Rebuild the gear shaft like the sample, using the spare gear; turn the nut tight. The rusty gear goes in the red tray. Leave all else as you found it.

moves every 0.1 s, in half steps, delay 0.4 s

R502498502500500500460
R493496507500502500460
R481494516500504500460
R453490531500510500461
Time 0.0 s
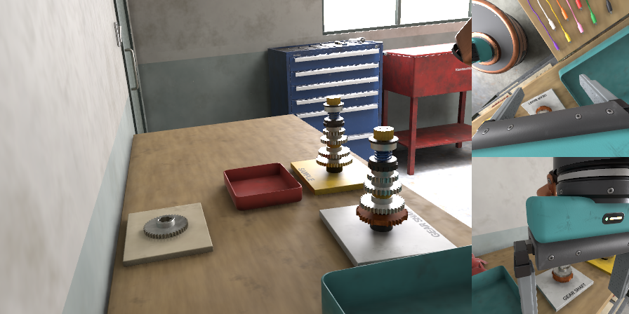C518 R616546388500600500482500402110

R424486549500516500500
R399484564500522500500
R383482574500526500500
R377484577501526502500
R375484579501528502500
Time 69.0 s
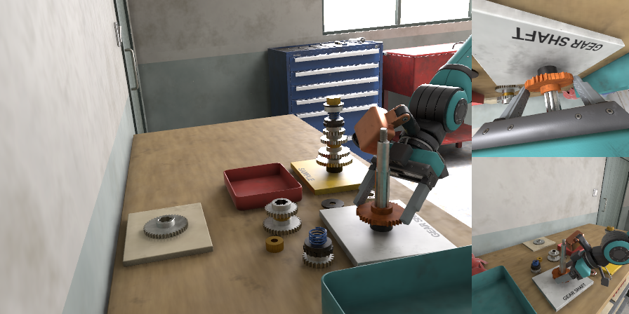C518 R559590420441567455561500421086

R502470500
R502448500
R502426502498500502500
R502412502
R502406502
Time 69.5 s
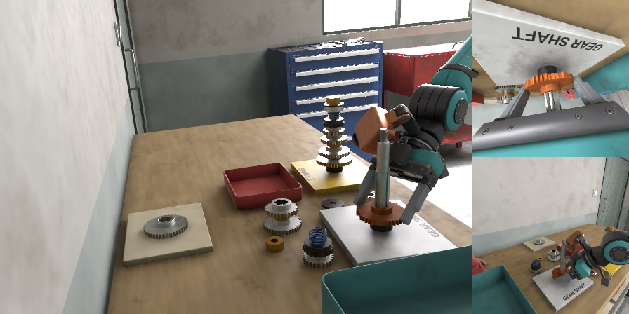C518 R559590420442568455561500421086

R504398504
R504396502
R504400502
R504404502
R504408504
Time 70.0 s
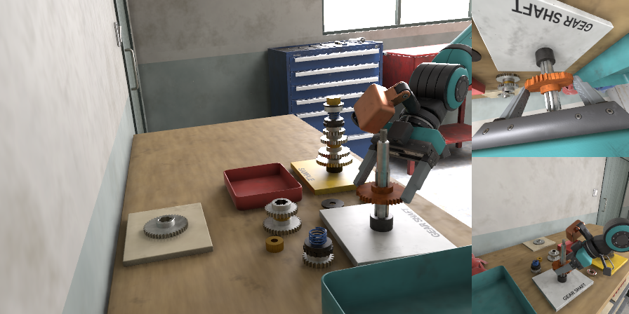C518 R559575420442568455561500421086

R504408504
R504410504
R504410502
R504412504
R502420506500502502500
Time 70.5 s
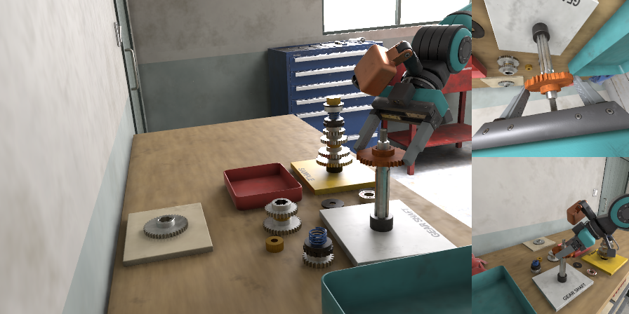C518 R559560420442568455561500421086

R484440516500510500500
R469450535500518500500
R450466558500530500500
R438480578500540502500
R430500589500548502500
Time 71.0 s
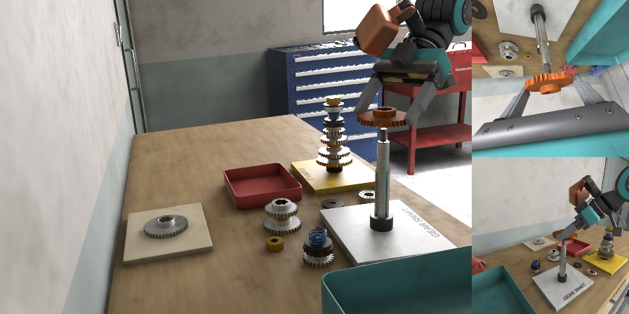C518 R558543421440567456559500419086

R427520594500550502500
R424540594500550500500
R424556595500550500500
R424570596501550502500
R424580595501550502500
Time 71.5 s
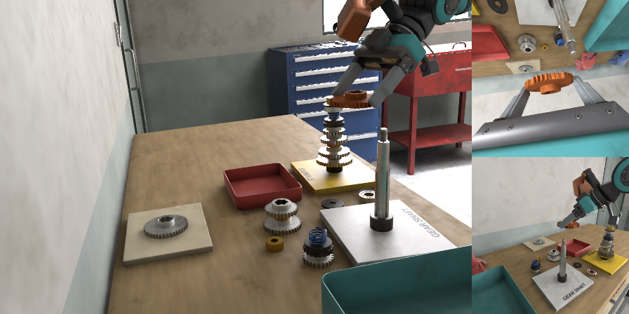C518 R545542436431567474535500406086

R426588595501550502500
R427590595500550500500
R427590594502550499500
R428590595503550500500
R428592595503550500500
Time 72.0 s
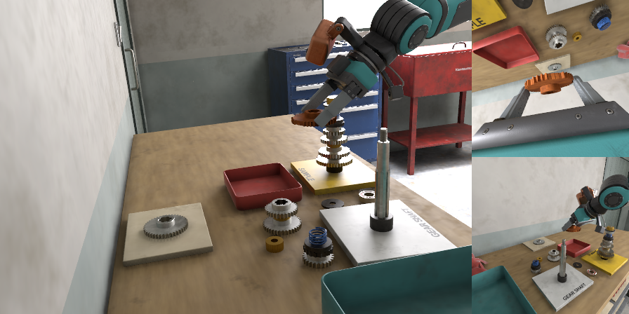C518 R531555453426567496505499400086

R431592594501550501500
R434584588500546500500
R442576579500542500500
R455558562502532501500
R472540544502524501500
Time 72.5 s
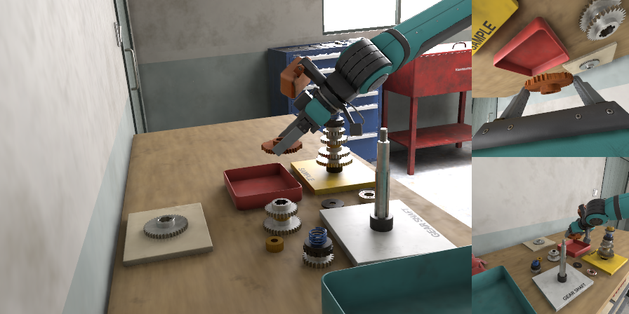C518 R516573471429567521472500404086

R486520524
hold
R500500504
hold
hold
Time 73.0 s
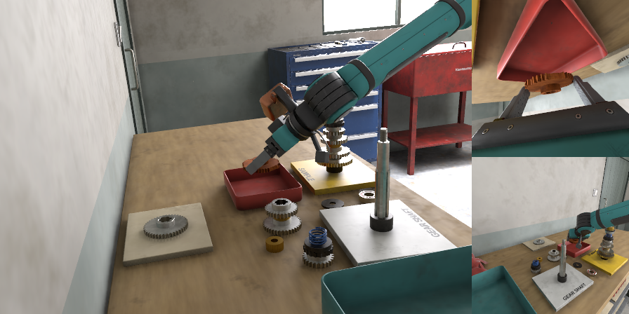C518 R507585483435567536451500413086

hold
R497502501
R492510499
R484530496
R483546495
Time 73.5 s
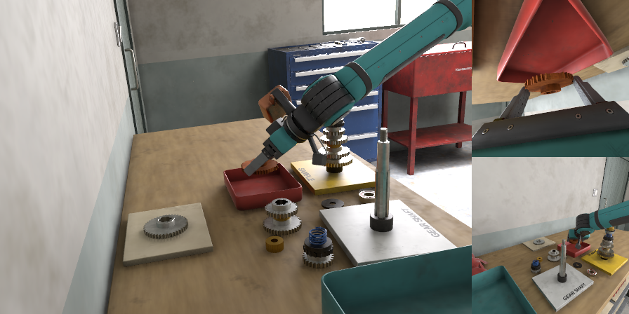C518 R506585483436567537451500413086

R486556497
R492556499
R498542499
R502528501
hold
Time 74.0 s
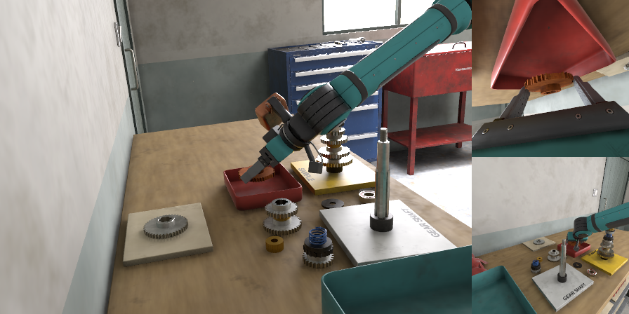C518 R504592483436567537451500413086

hold
hold
R502500501500500500511
hold
hold
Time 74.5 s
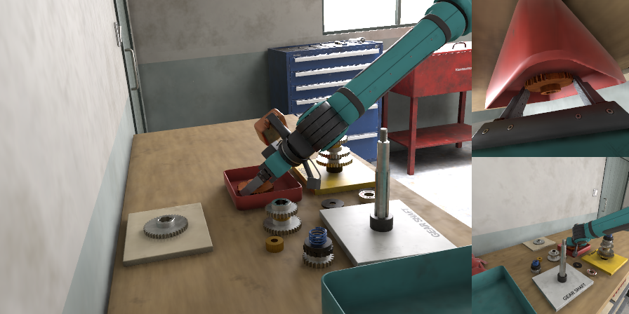C518 R503598482435567537451500413086

hold
R501498503
R501486503
R501468503
R500442500
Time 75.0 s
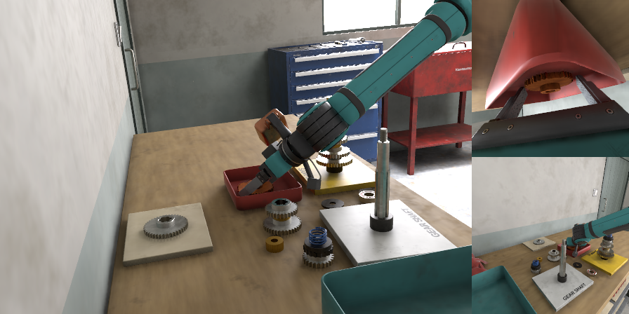C518 R503598482435567537451500413097

R496424494500496500500
R476424473500484500500
R455434451500472500505
R435456433500462500500
R424472422499456502500
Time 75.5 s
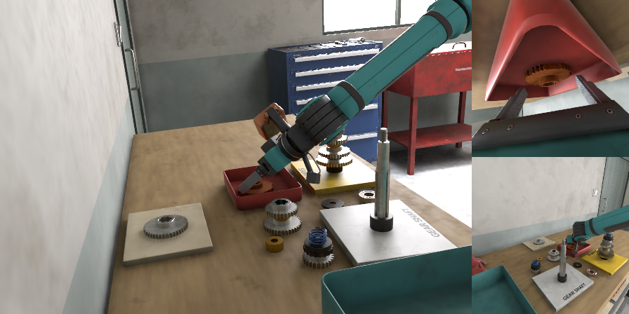C518 R503592482435567536451500413097

R421480418499452502500
R421486415499450502500
R421490414499450502500
R421490414499450502500
R421492414499450501500
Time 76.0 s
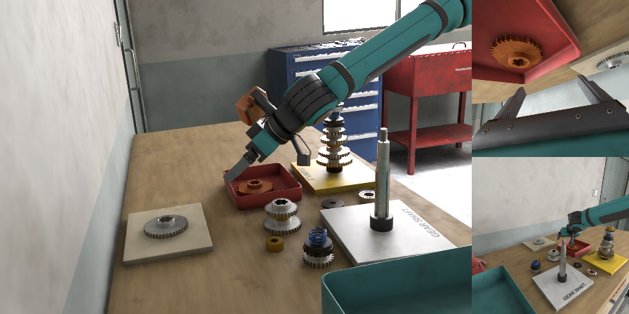C518 R489583468428567518476501403102

R423490416499450501500
R424492415498450501500
R428492418498452501500
R440492431499460503500
R456492449499470503500
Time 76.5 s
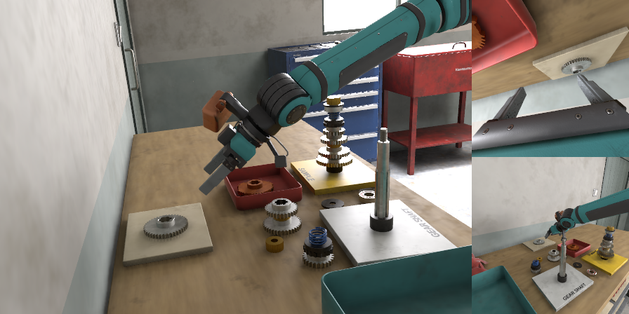C518 R474582451427568493510500400102

R474494470499482503500
hold
hold
hold
hold
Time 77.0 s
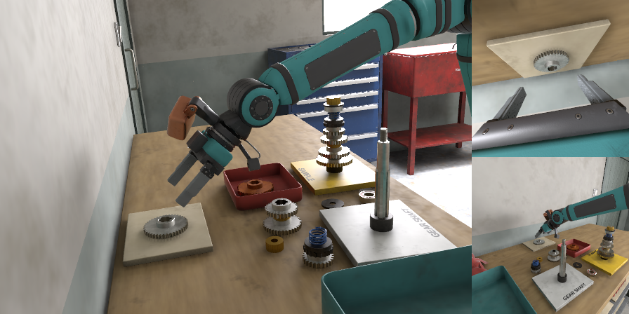C518 R464581440430567477531501405102

R500498500500490500500
R497498499500480500500
R493498498499470498500
R491500497500464500500
R491500496498458501500
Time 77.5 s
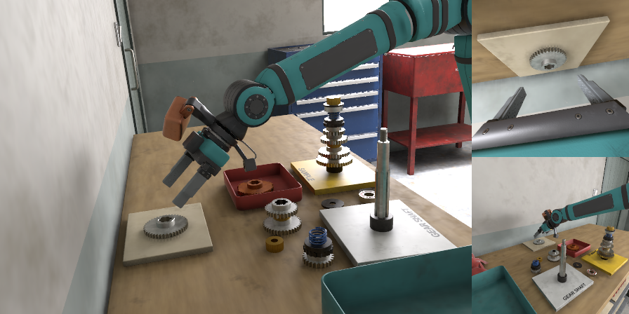C518 R463581439430567475533500406102

R491500496498458500500
R489512496498462500500
R489530491500468500500
R486556489
R486570488
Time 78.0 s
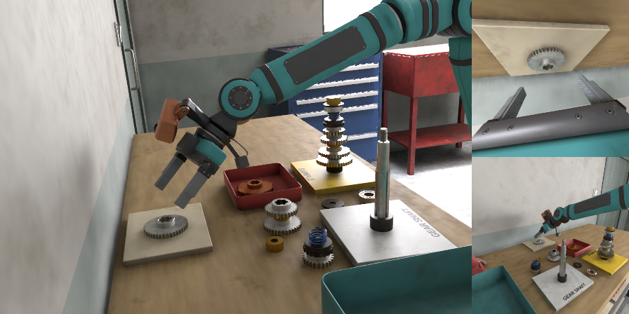C518 R461582438439567458557500418102

R488566490
R492552492
R498528496
hold
hold
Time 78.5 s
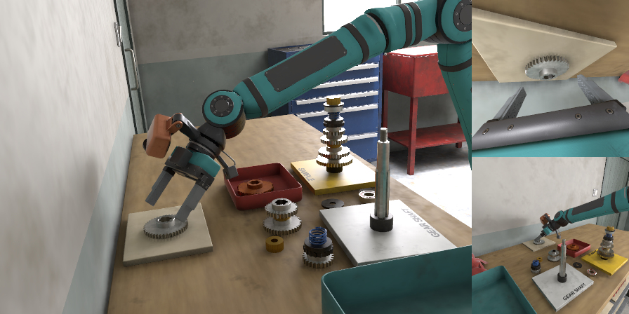C518 R458592436444567451566500425102

R502498502498500500460
R502498502498500500460
R502496502500500500460
R502498502500500500490
R502494500500500500490
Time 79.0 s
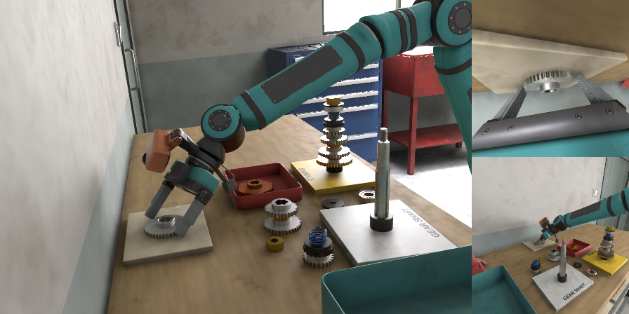C518 R457596436444567451566500425092

R502482500500500500490
R504466500
R522436497
R546412496
R578398492
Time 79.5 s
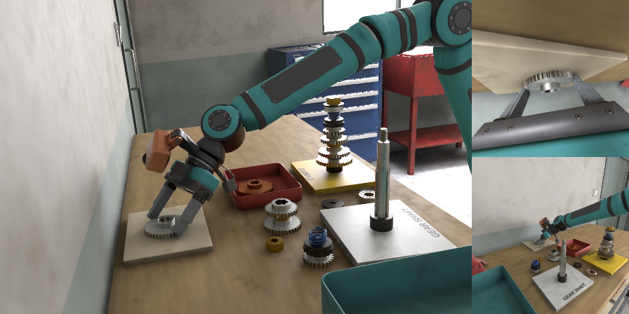C518 R457596436445567451566500425086

R601396489498502502500
R615404485
R623408482
R627414481500502500500
R627414482
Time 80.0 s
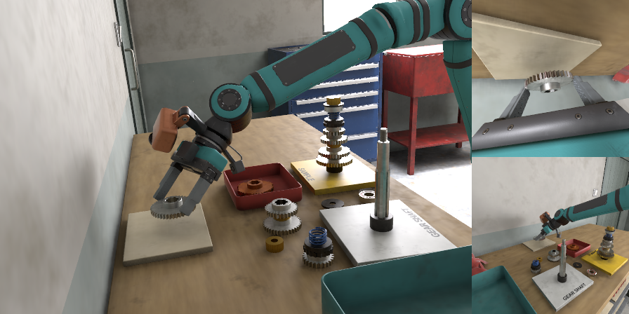C518 R467582434444567451566500425086

R627414482500504500500
R629414484
R628416483
R630418482500502500500
R632424482
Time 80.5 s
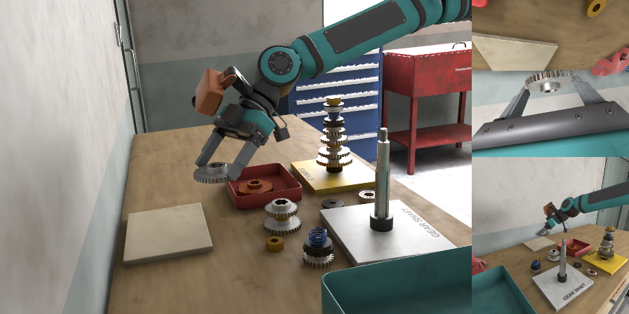C518 R493563430443567453564500423086

R634428482500502500500
R638434481500502500500
R642444481
R644458480498502500500
R646474480498502500500
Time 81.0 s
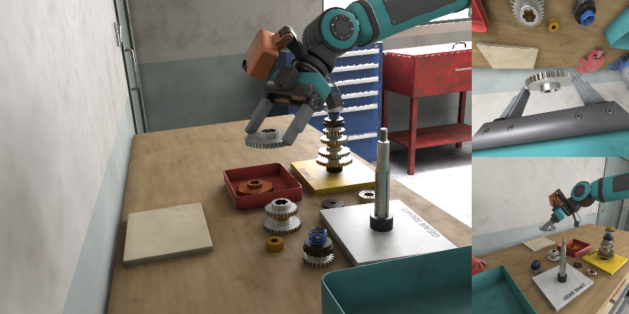C518 R516550427442567453563500422086

R644490479
R636502481500502500500
R606514484
R572520491
R538516495
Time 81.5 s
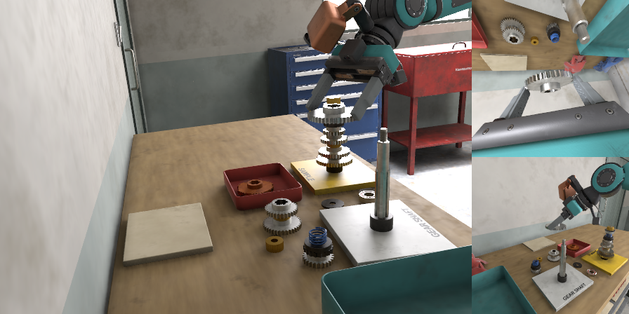C518 R544543422441567454561500421086

hold
hold
hold
hold
R502506502
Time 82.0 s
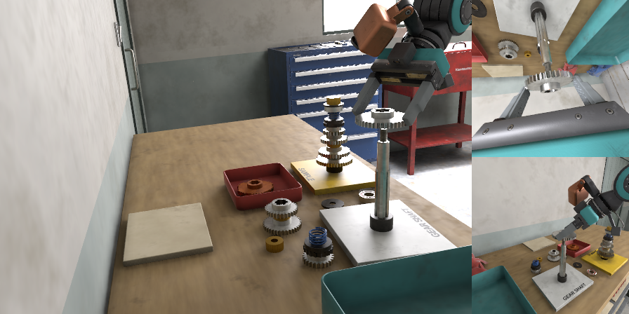C518 R558546420441567455561500421086

R502518502
R502536502
R502546502
R504550500
R504552500
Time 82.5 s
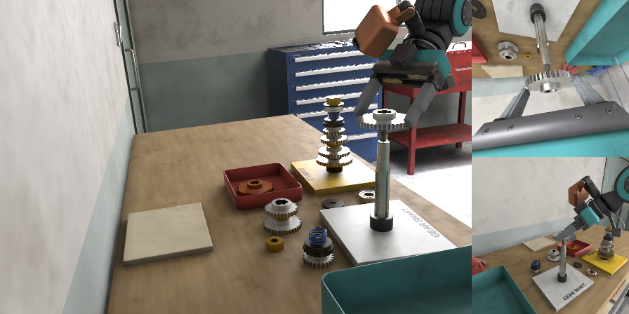C518 R558548420441567455561500421086

R504552500
R502552502
R502552502
R502552502
R504558502
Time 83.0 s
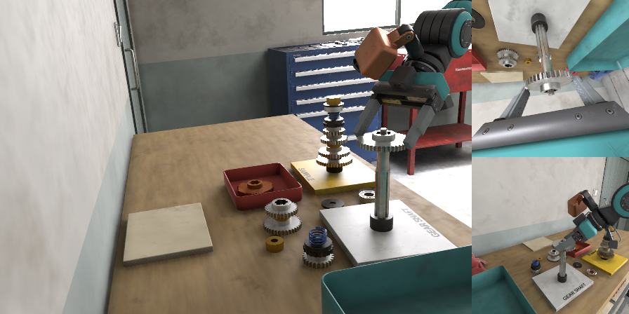C518 R558558420441567455561500421086

R504564502
R504576502
R502584502
R502586502500502500500
R502580502
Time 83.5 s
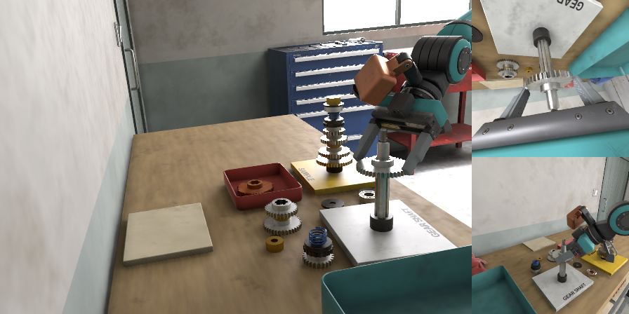C518 R558571420441567455561500421086

R504560502
R504538502
R504516502
hold
hold
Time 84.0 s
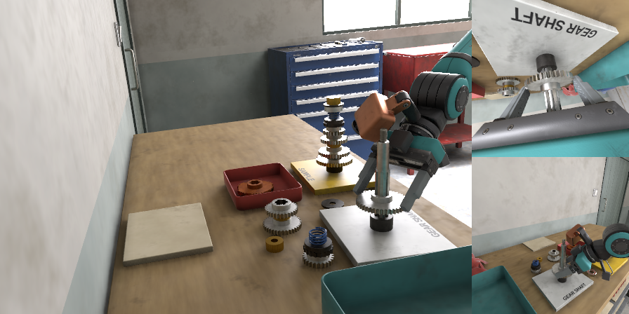C518 R558587420441567455560500420086

hold
R502498500500500500516
hold
hold
hold
